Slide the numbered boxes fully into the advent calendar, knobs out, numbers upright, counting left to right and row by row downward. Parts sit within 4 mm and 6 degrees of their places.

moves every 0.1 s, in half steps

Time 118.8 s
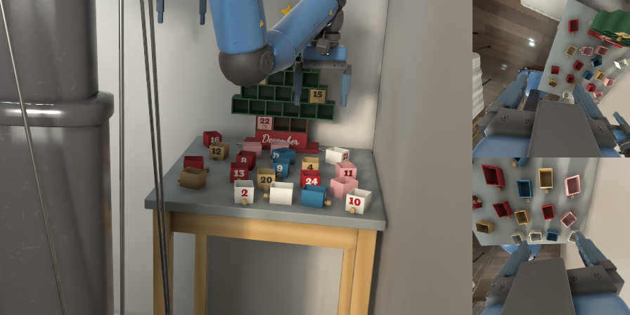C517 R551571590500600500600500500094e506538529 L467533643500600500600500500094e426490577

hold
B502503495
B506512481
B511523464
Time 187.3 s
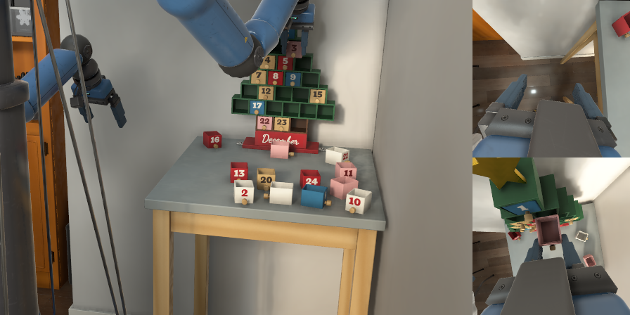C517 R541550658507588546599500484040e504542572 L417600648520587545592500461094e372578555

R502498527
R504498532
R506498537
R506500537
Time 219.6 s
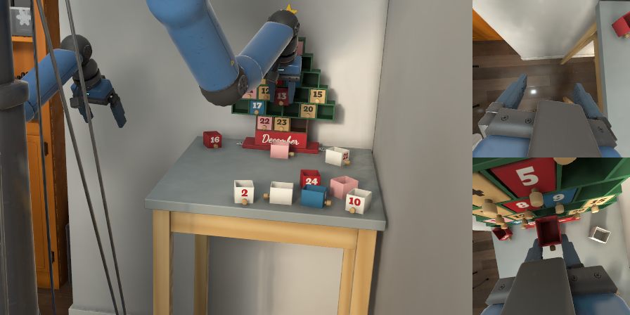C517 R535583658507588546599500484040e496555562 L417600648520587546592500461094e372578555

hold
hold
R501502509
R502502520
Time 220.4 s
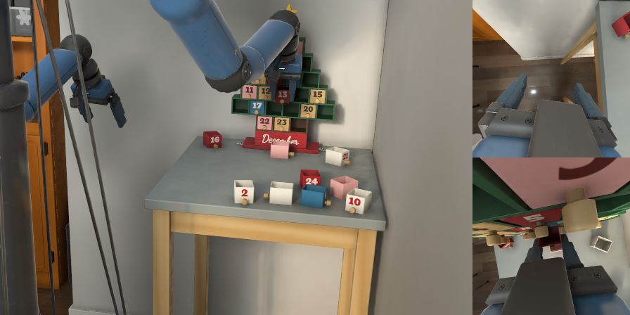C517 R536583666507588546599500484040e497549568 L417600648520587546592500461094e372578555

R504500521
hold
hold
hold
R500500500500500500516
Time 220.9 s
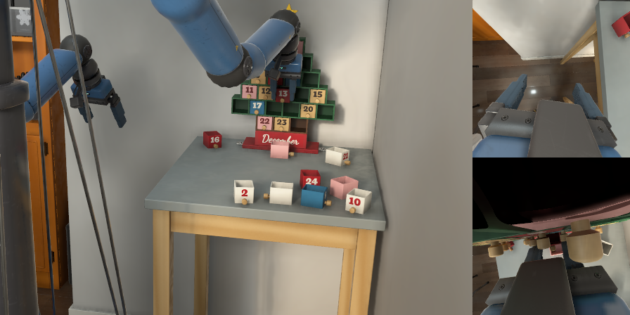C517 R536583668507588547599500484040e498547570 L417600648520587546592500461094e372578555

hold
hold
hold
hold
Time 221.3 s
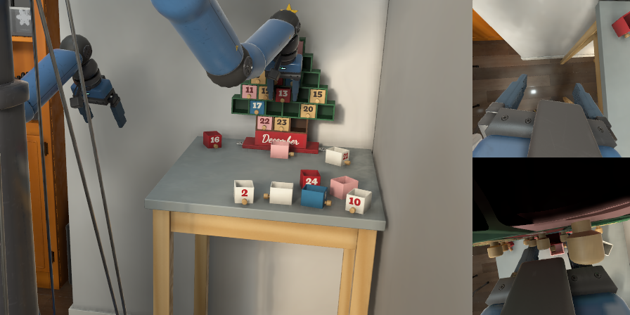C517 R536583668507588547599500484056e498547570 L417600648520587546592500461094e372578555

hold
R497500486
R491504464
R479508457
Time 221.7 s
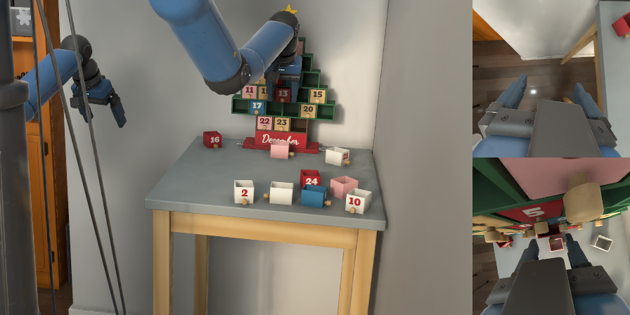C517 R535584663507588547599500484056e497550567 L417600648520587546592500461094e372578555

R462512467
R456512486
R465508505
R482504523
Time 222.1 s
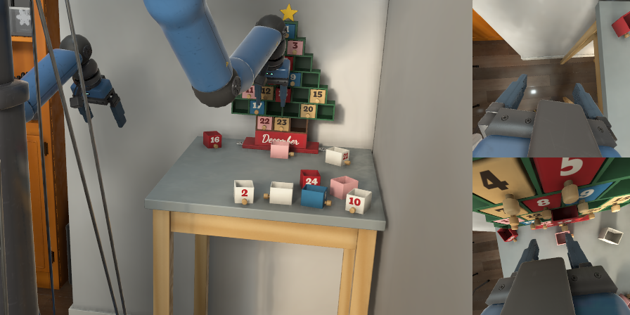C517 R527586661508588547599500484056e492556563 L417600648520587546592500461094e372578555

R497502533
R504498532
R504498521
R502498510
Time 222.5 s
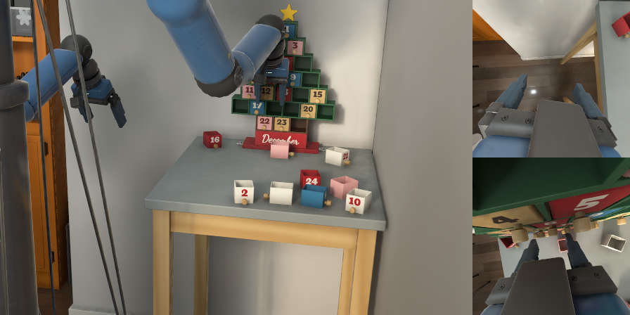C517 R528587667507588546599500484056e493552568 L417600648520587546592500461094e372578555

hold
R501498503
hold
hold
R497500471500508500500
